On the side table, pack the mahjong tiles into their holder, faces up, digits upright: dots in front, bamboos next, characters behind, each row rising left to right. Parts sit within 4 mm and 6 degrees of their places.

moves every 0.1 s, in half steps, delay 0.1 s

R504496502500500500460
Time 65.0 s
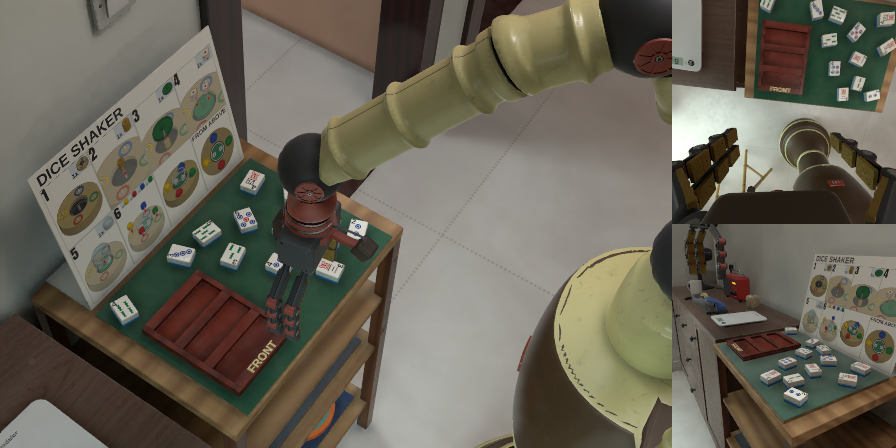C552 R499785443501600500542500591132e583652440

R505502509500506500460
R504508521500514500460
R508520544500530500500
R510532567500550500460
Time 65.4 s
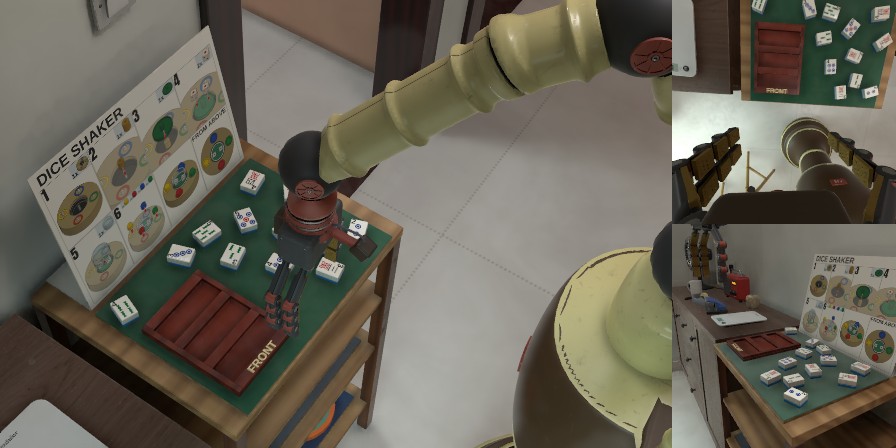C552 R499787447501600500549500587125e582653440

R512540583499564502460
R511542589499570502460
R512542591502572501460
R512544591502574501460
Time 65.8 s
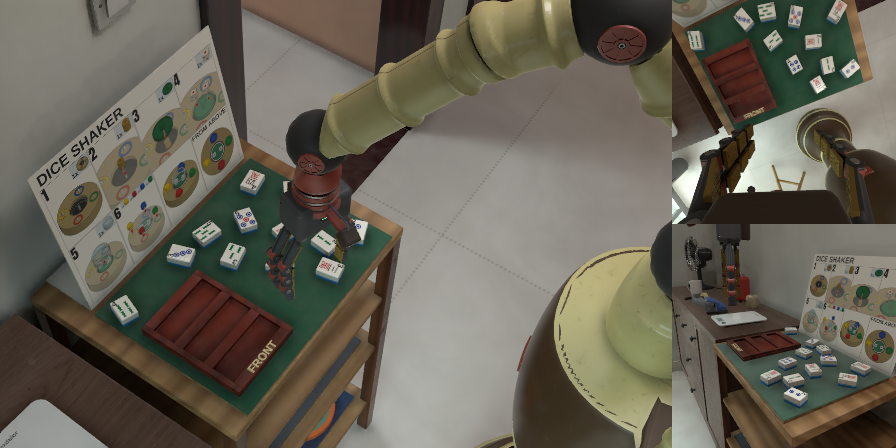C552 R501796464501600499584500554089e578656447

R513544590502574501500
R513546590502572501500
R511546589502572501500
R512550587502574501500
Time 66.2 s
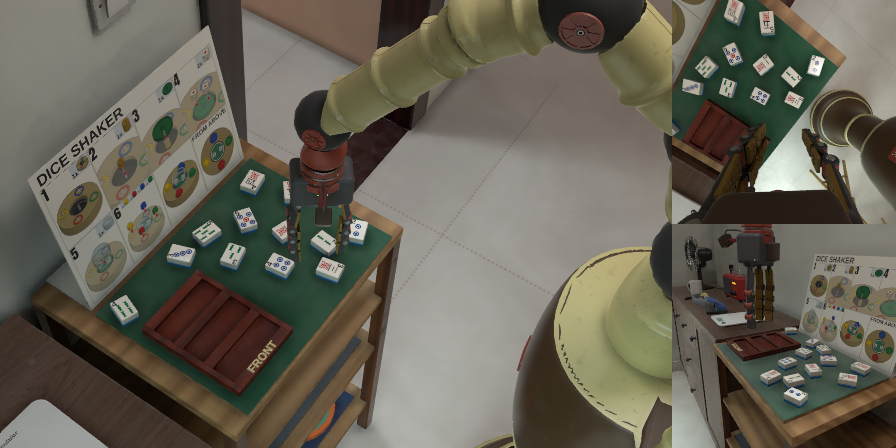C552 R503807484500600499600500502054e573661457

R511554584502572501500
R511558580502570501500
R508556566504560502500
R507552546502546501500
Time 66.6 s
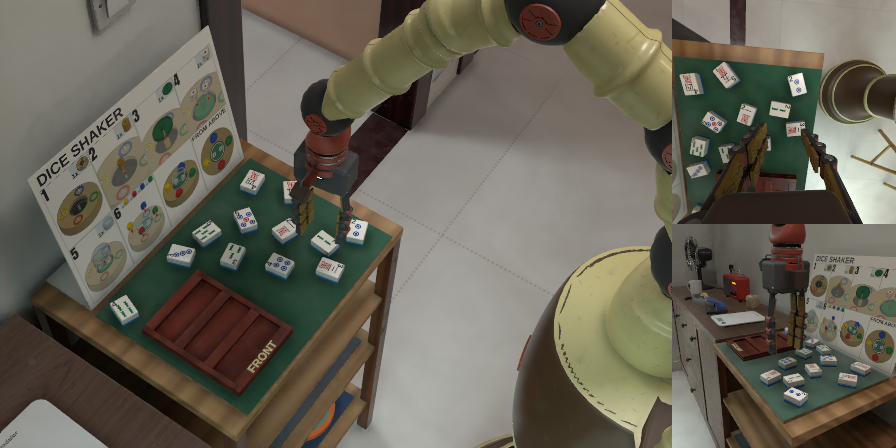C552 R505820501500600499587499450054e567669469

R504540528502528501500
R504526512502512501500
R500512504
hold
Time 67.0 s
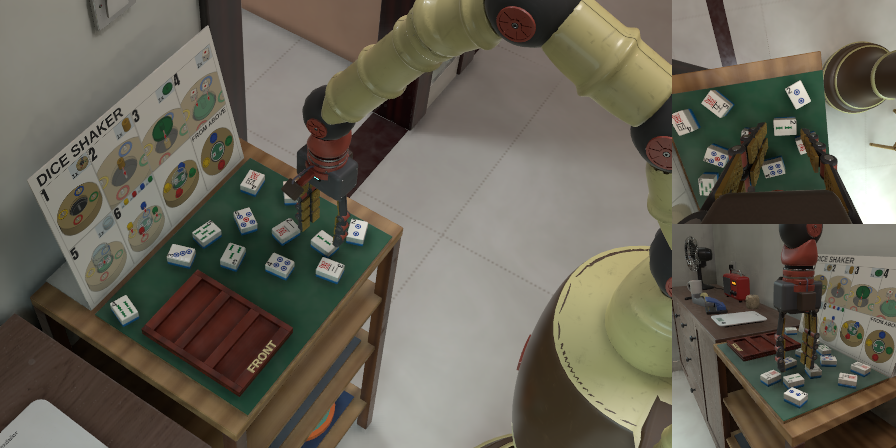C552 R506828507500600499576499435054e563676474

hold
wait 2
R504496500
R504494500
hold
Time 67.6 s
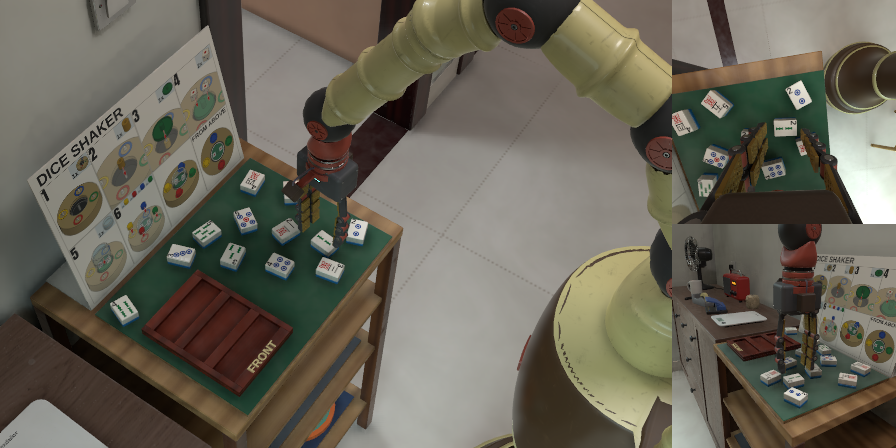C552 R506828507500600499577500436054e563676475

hold
hold
R506510502
R508522501
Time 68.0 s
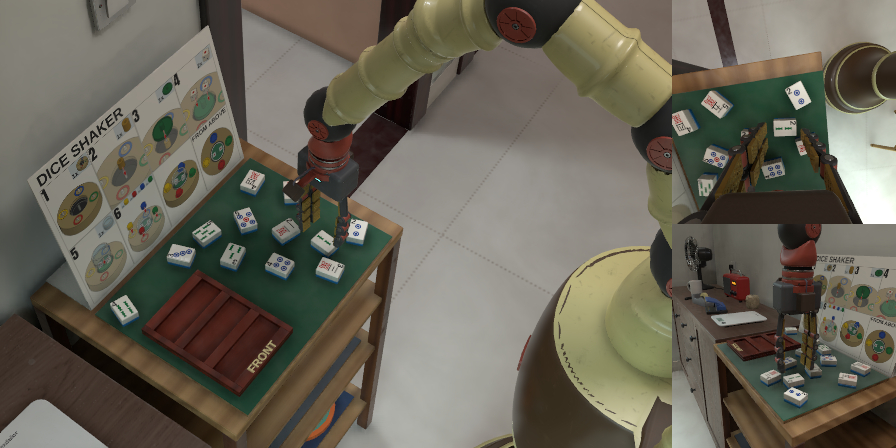C552 R506828507500600500577500436054e563676474

R508530501
R504528502502500501483
R503520499
R501508498
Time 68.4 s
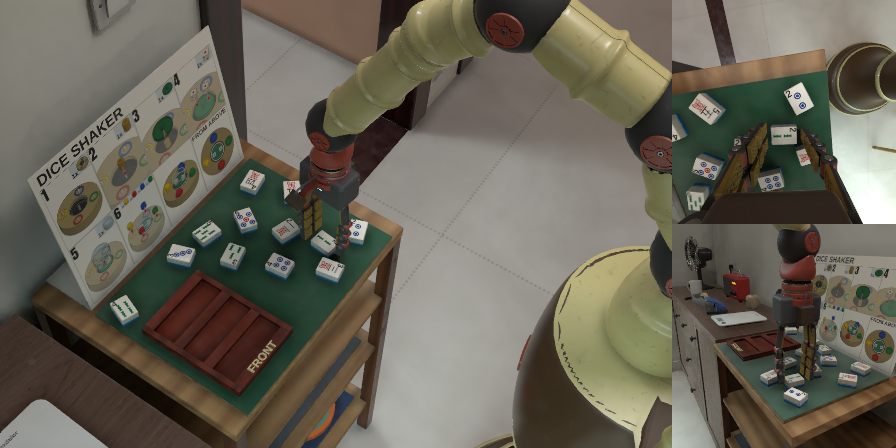C552 R507835507500600500577500436054e560679476

hold
hold
R502496501
R502498501500500500492
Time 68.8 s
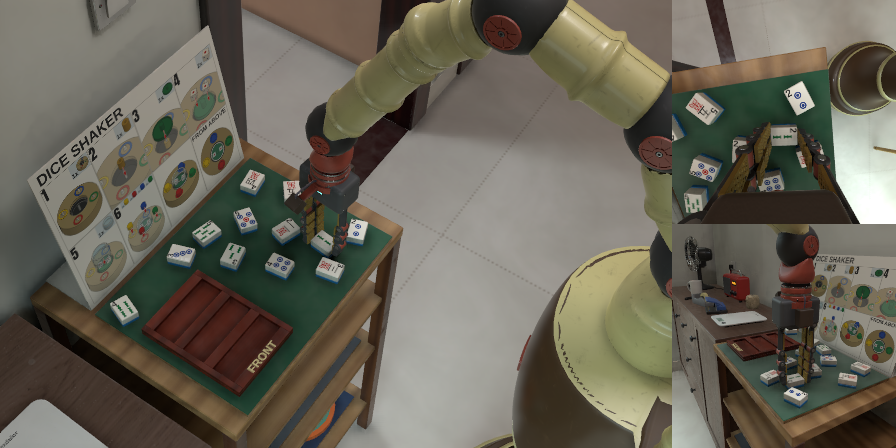C552 R507836507500600500577500436041e560680476

hold
hold
R502480501500500500504
R501462498500494500500
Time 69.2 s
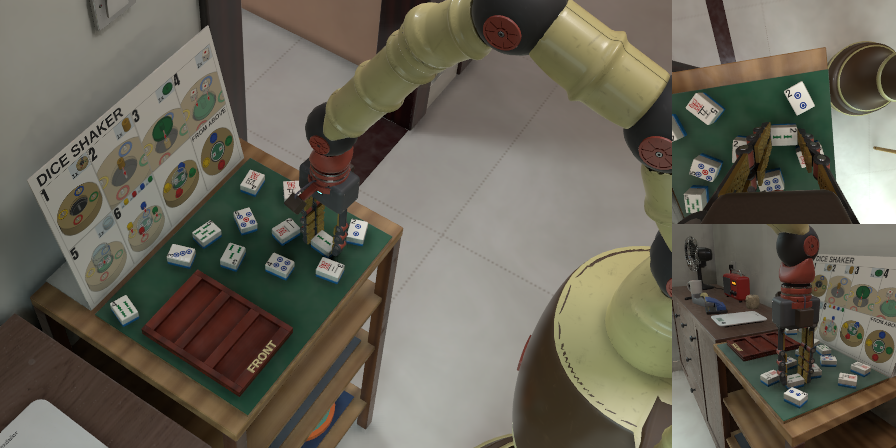C552 R507836507500600500577500436041e560680476

R491446490499470502500
R484444476500446500500
R471460465501430498500
R462482456501422498500
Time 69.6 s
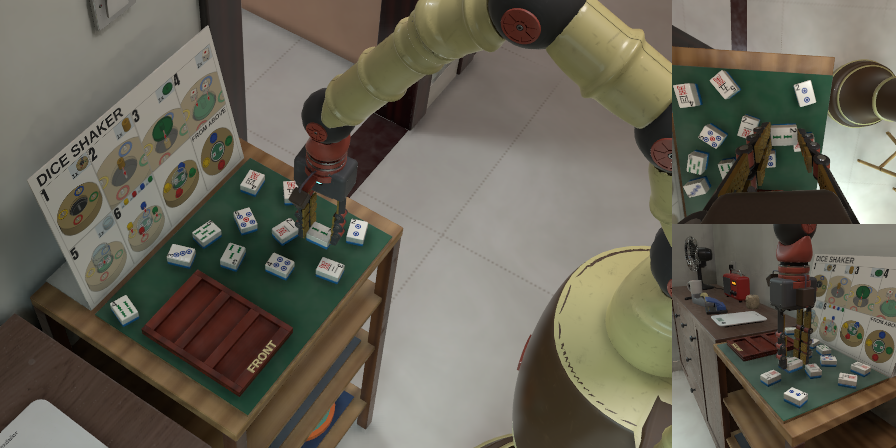C552 R504825503499600501592501460041e563674473

R457494452498420499500
R457496452498420499500
R459496453499420502500
R461496452499420502500
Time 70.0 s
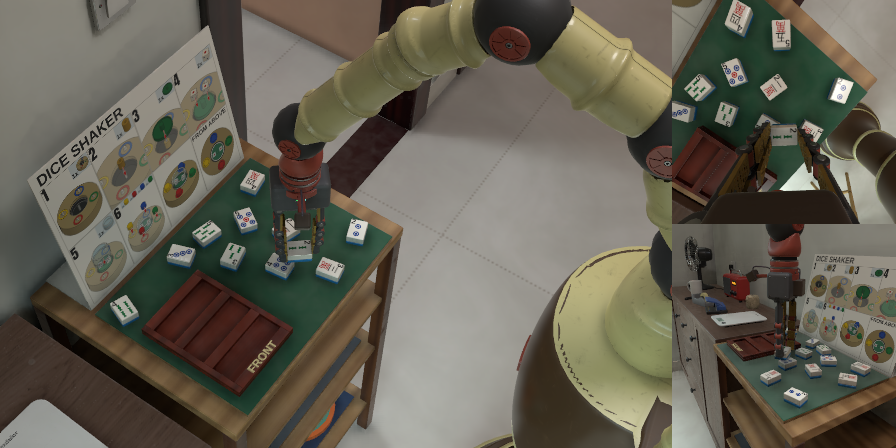C552 R494824493501600500598499519041e559675467

R461496452499420502500
R459496453500420500500
R459496453500420500500
R458496455499420502500
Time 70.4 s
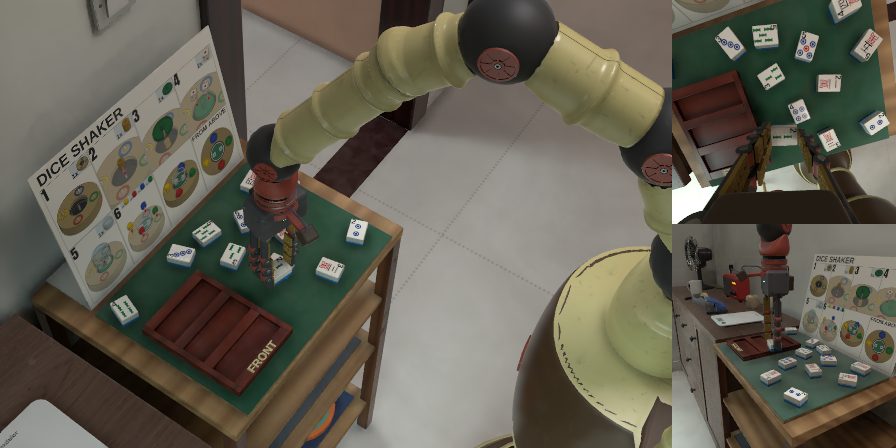C552 R485824482501600500570499572041e554677461

R461496454499420502500
R461496454499420502500
R459496453500420500500
R459496453500420500500
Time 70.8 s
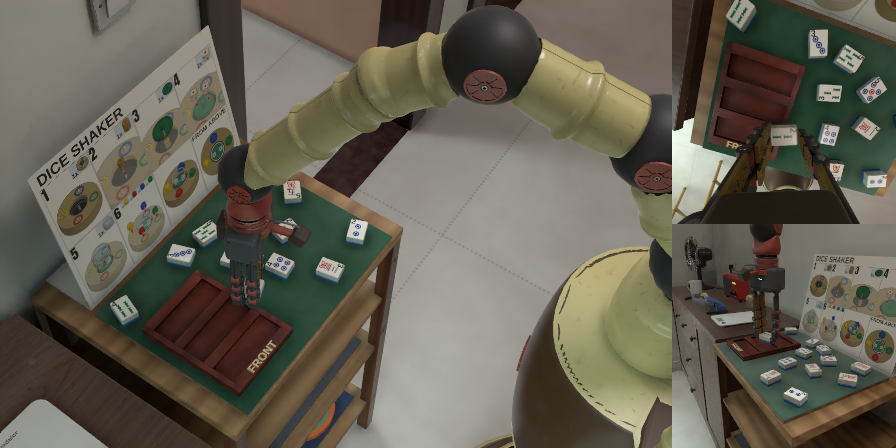C552 R475824472500600500516500599041e550680456

R459496453499420502500
R461496454499420502500
R461496454499422502500
R461498454500424500500
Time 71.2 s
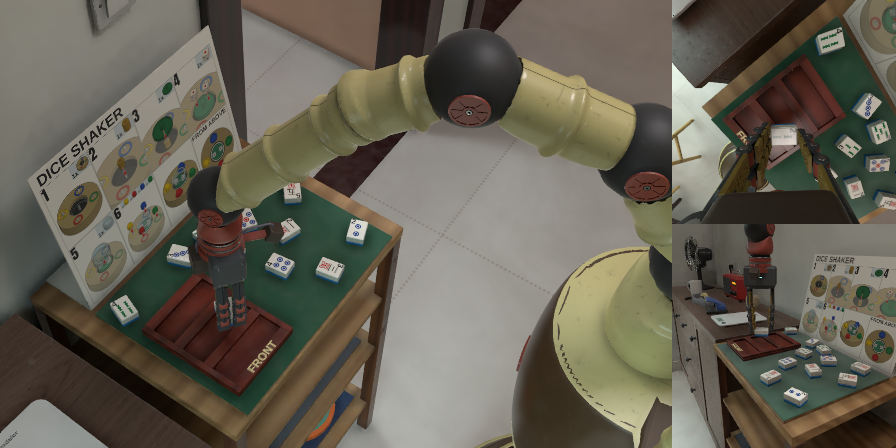C552 R466824462500600500457500590041e545684450

R465498460500432500500
R472500467499444502500
R483504478499462502500
R492506488499478502500
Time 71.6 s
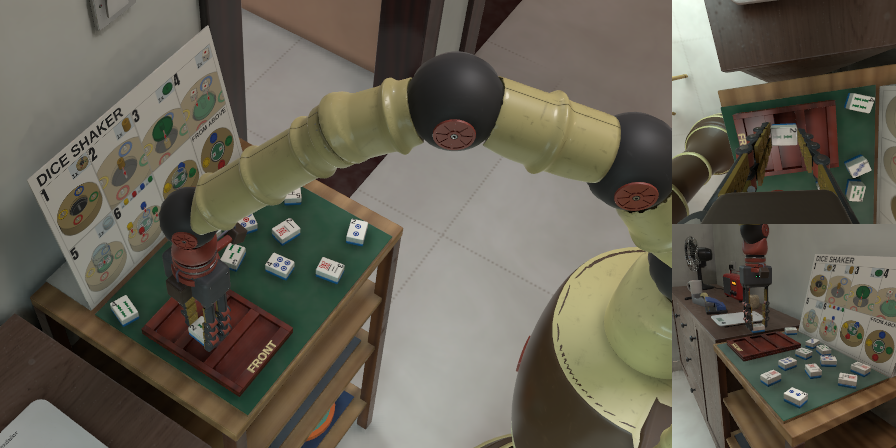C552 R458825453500600500421500561041e540688446

R496504494499490502500
R501504498
hold
hold
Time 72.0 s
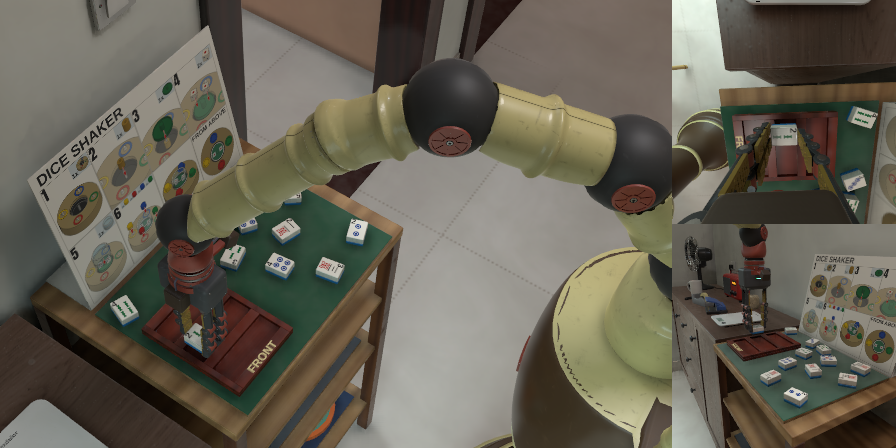C552 R457827452500600500417500555041e539690445

hold
hold
hold
R503496503
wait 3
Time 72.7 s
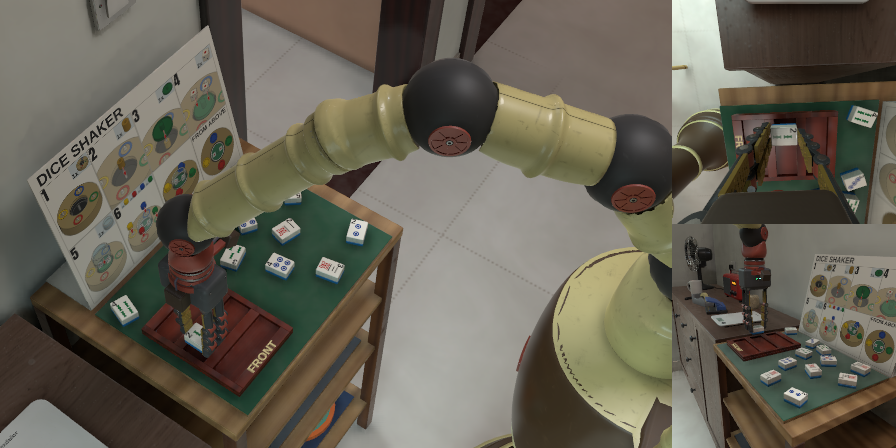C552 R457827452500600500417500555041e539690445

R502498501
R501500503
R500504504
R500506504
R502508501
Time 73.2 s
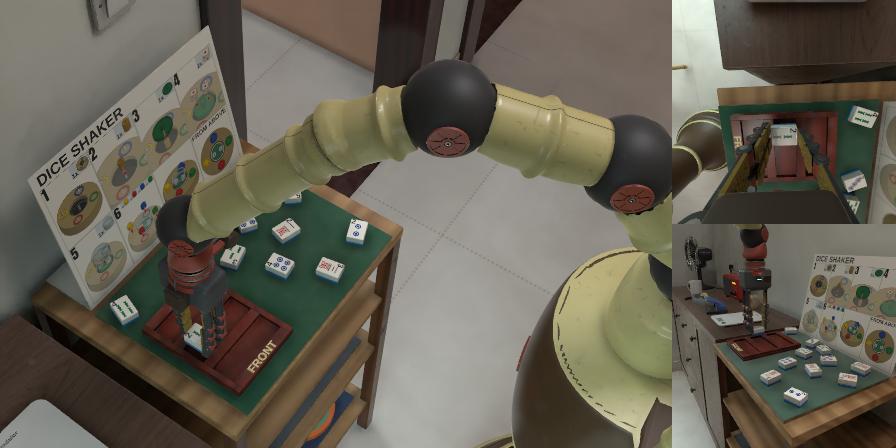C552 R457828453500600500417500555041e539691445

R503506499
R503506499
R503508499
R503508499
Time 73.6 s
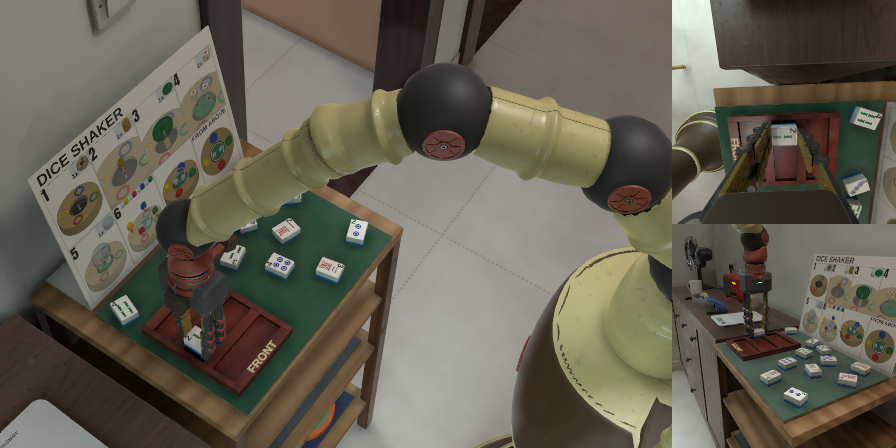C552 R457831453500600500417500555041e537693445

R500508500
R500506500
R503504499
R503502499
